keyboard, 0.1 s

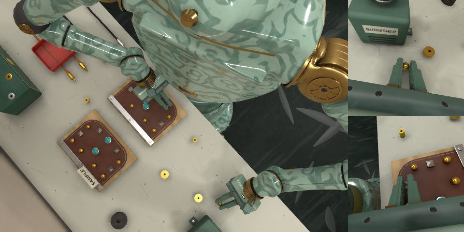R -31 1081 151, 48 71 -51, -74 1 -67, 8. L 152 1095 -180, -65 64 -41, -53 1 85, 14. Base. Camera 1125, -1 99 10, 100 1 0

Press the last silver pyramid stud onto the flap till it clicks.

R> f4 L> x13
